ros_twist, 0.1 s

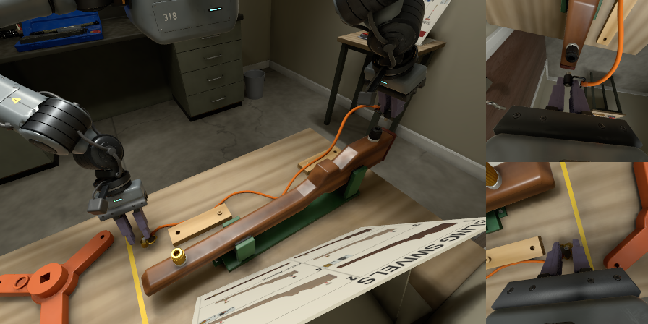R 443 -349 52, 39 -3 -92, -11 -99 -2, 23. L 569 266 244, 0 50 -87, -100 0 0, 15. Camera 813 -254 528, -65 33 -68, 50 87 -5

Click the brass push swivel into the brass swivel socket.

right_twist: {linear: {x: -0.017, y: -0.001, z: 0.013}, angular: {x: -0.28, y: -0.04, z: 1.20}}
right_gripper: {position: 0.023}
left_twist: {linear: {x: 0.000, y: 0.000, z: 0.000}, angular: {x: 0.00, y: 0.00, z: 0.00}}
left_gripper: {position: 0.000}
